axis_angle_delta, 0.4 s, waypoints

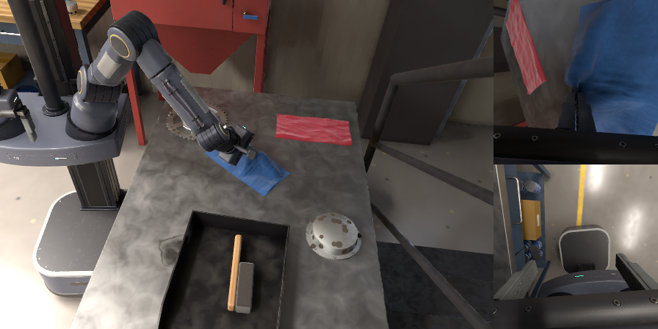R 373 58 245, 0 0 -100, 0 -100 0, 110. L 212 668 45, -49 52 -70, 48 -51 -71, 2. Camera 1137 570 903, -71 7 -70, 5 100 4

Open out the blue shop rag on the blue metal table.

right position: 0.0 0.0 0.0
left position: 5.5 -5.7 1.5; rotation: 0.72 0.69 0.01 17.4; gripper: 0.0
